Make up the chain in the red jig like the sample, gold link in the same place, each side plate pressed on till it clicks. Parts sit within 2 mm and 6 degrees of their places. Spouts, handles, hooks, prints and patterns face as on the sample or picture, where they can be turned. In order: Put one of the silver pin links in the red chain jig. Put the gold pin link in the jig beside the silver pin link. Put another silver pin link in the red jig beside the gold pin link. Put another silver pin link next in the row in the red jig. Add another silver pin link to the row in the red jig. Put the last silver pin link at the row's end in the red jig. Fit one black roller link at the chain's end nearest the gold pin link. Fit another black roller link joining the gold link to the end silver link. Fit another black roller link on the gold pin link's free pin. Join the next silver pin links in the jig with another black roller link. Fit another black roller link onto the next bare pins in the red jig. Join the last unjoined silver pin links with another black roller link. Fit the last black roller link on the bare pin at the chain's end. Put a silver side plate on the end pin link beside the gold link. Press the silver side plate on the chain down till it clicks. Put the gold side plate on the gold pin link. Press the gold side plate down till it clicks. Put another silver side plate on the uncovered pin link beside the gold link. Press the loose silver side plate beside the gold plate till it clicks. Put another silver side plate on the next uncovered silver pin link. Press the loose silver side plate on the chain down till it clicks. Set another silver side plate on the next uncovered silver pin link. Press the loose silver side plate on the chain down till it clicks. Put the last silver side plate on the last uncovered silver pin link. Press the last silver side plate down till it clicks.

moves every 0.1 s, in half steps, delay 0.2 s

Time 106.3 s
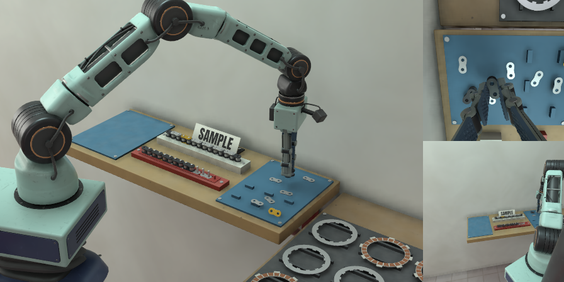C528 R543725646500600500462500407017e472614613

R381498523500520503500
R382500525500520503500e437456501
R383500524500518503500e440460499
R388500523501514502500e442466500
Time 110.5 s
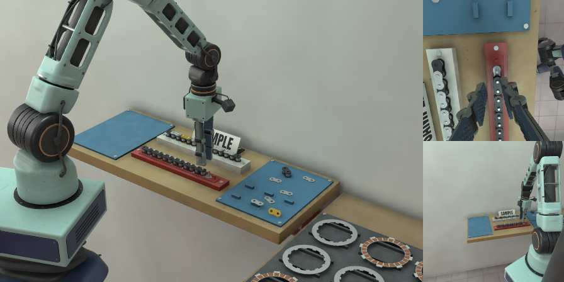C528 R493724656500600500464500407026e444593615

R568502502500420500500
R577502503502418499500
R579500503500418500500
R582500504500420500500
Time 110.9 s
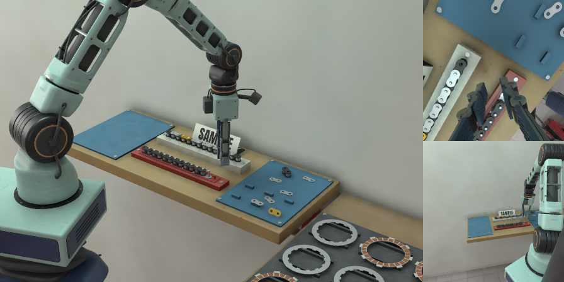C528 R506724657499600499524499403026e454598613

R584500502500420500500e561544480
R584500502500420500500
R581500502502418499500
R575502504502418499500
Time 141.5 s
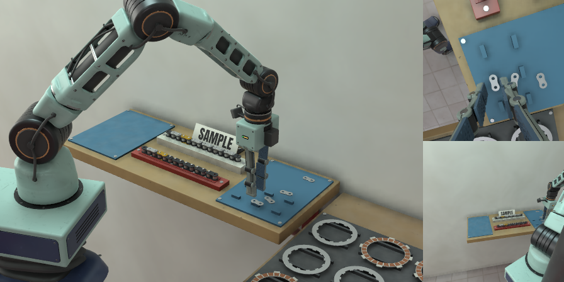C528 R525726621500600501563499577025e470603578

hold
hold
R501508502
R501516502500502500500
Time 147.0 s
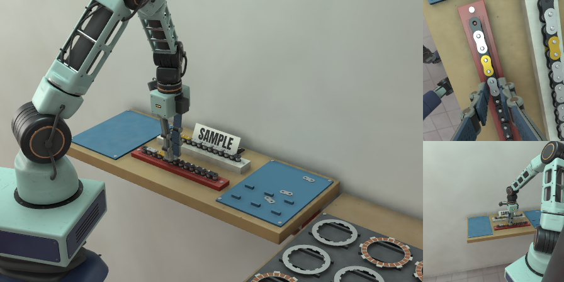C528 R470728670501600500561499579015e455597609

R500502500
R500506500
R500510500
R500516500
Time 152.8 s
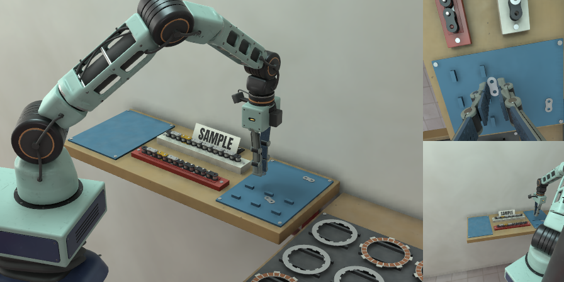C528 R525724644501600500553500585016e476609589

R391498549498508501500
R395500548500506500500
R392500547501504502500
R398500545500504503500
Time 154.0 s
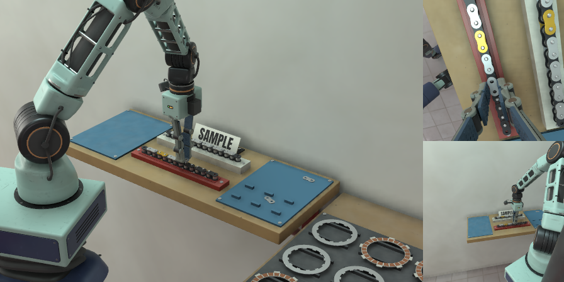C528 R478727664500600500560500580016e458597604

R503502500
R504504499
R502506499
R500506500
R500506500
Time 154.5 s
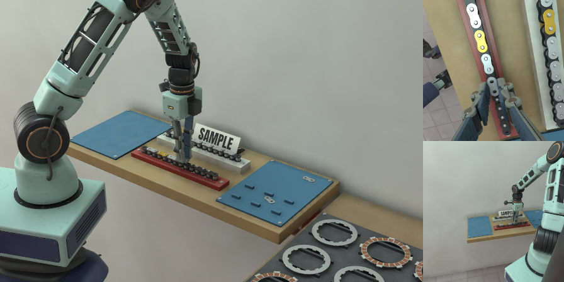C528 R478727664500600500560500580016e458597604

R500506500500502500505
hold
R500504500500500500500
hold
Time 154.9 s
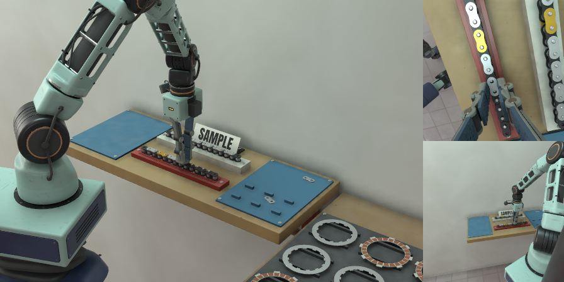C528 R478728664500600500560500580017e458597604

hold
R500496500
R500494500500500500489
hold
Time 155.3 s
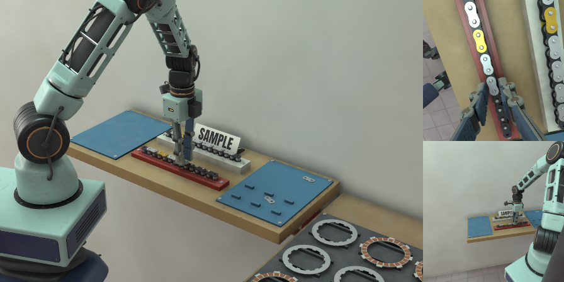C528 R478728664500600500560500580021e459597604

hold
hold
hold
R500506500
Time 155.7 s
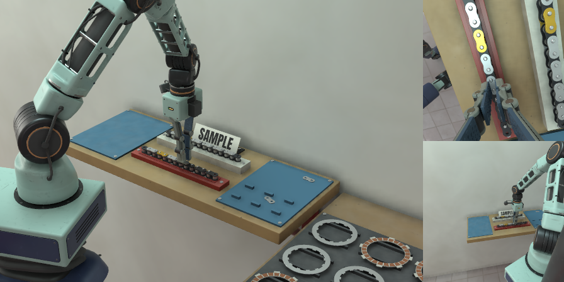C528 R478728664500600500560500580009e458597604

R500512500
R500516500
R500524500
R499532498
R500538497
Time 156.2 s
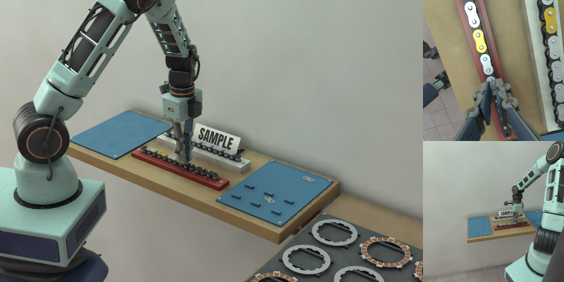C528 R478728664500600500560500580009e459597605

R499538498498500501497
hold
hold
hold
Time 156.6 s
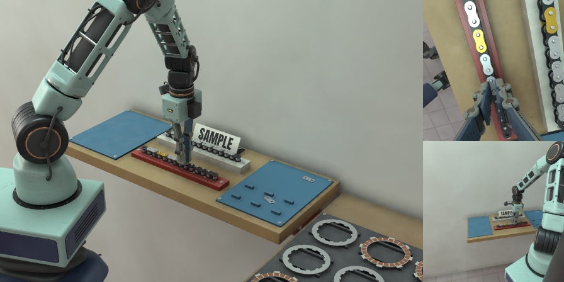C528 R478729664501600500560499580009e459598605

hold
R502528499
R502516499
R503496498
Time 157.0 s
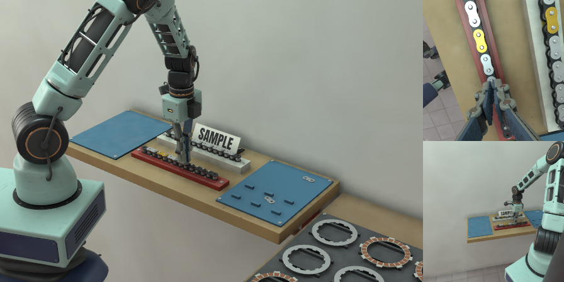C528 R478729664501600500560500580004e459598605

R509478495500502500500
R526472482502504499507
R545478470502508499522
R570492452500512500500
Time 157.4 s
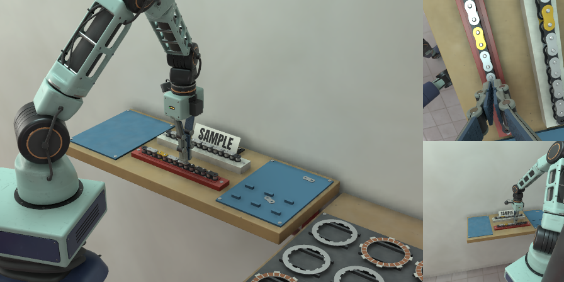C528 R480726663500600500561500579003e458597603

R590500439498516501500
R599502432500522500500
R603500431500524500500
R602500429500526500500e534520463
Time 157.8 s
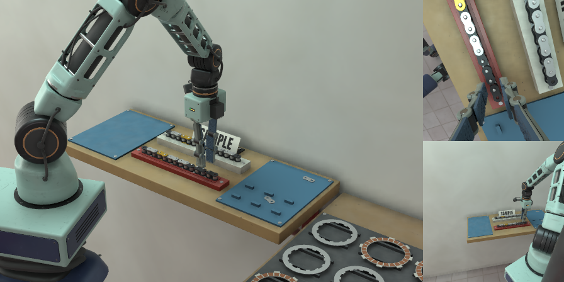C528 R496724652500600500569500573025e460597597

R601502430499526498500e534524465
R599502432499522498500
R593500437499518498500
R577504446499514498500
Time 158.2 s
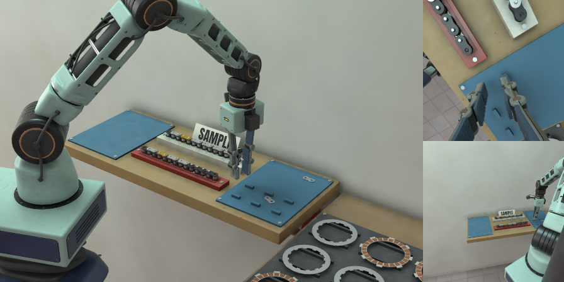C528 R518724638499600500581500558025e467601589

R553510463500508497500
R529516479500504497500
R514516492
R503510500
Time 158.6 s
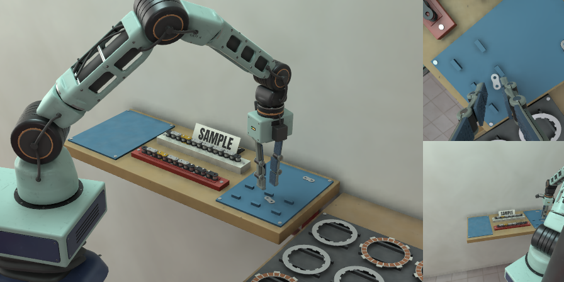C528 R533725628500600500586500551025e474606585

hold
hold
hold
R502506496500502500484
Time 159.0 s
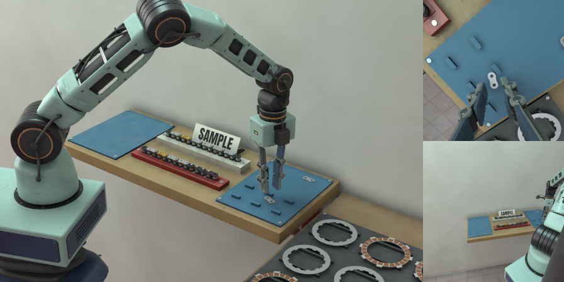C528 R534727627500600500586500551025e475608584

R503510495
R503516495
R503522495
R502530496
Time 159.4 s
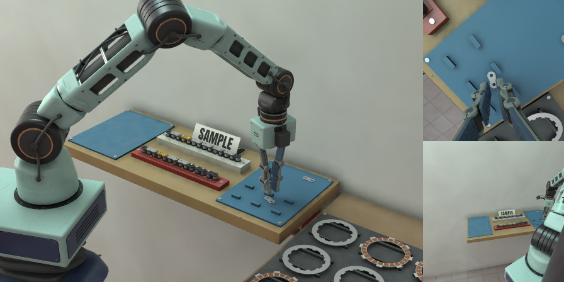C528 R534728627500600500587500550008e475608584

R500534497
R498526501
R500514500
R503512495
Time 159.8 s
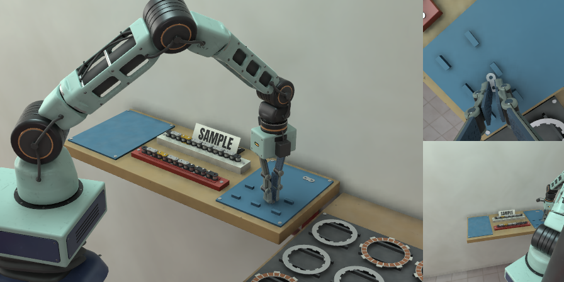C528 R534735626500600500587500550008e478611585

R507512489
R509512483
R509510480498500501500
R508500484
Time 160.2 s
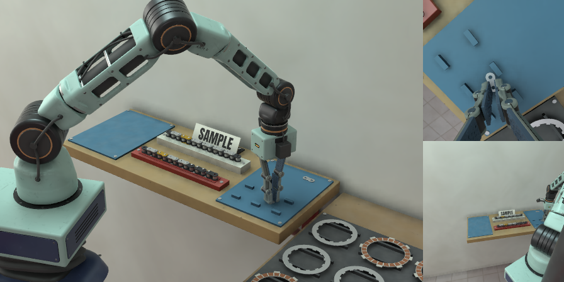C528 R535735625500600501587499550008e478612584

R505492493500500500516
R496486508
R489486519
R492492516
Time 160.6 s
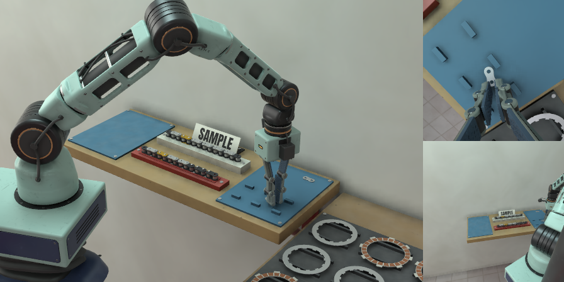C528 R536734623500600501587500550010e478612583

hold
hold
hold
hold
hold
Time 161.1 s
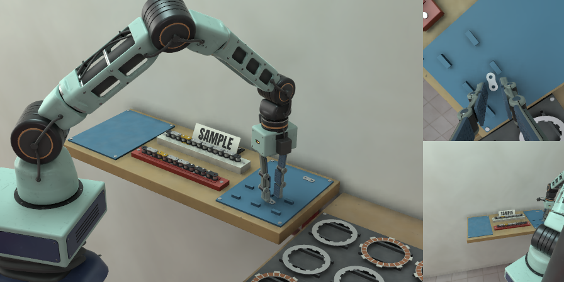C528 R535732626500600500587500550024e477610584

R498490501
R498480501
R495476504
R495480507500502500500
R497488505
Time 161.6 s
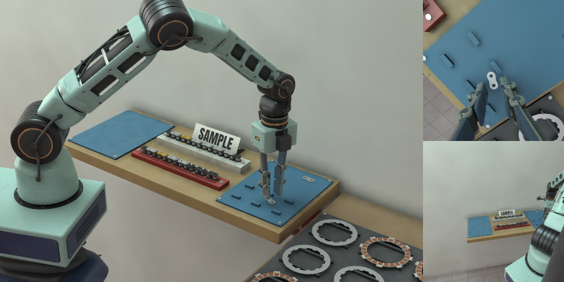C528 R534729626500600500587500550024e476609584

hold
hold
hold
R502510499500500500485
R502522496
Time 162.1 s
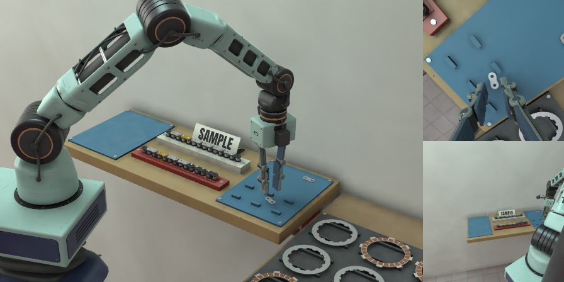C528 R534727627500600500587500549024e475608584

R502534496
R502536499
R500530500
R502520499
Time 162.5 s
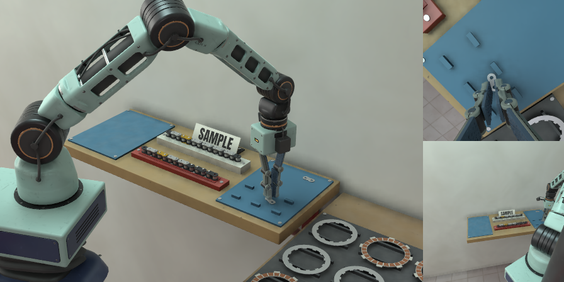C528 R534733626500600500587500549008e477610585

R503512495
R505512491
R509512485
R509510483
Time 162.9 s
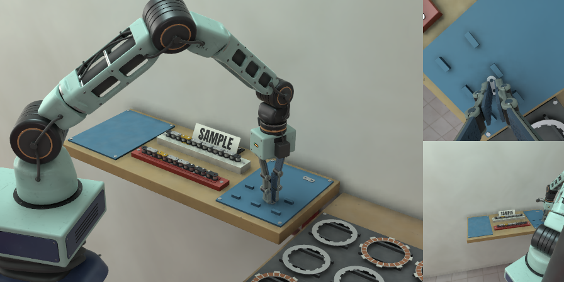C528 R534735626500600501587500550008e478611585

R504500486
R502492493498500501516
R497486505
R492484516
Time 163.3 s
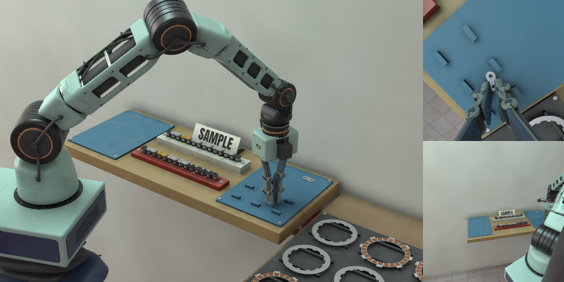C528 R535735624500600500587500549008e478611584

hold
hold
hold
hold
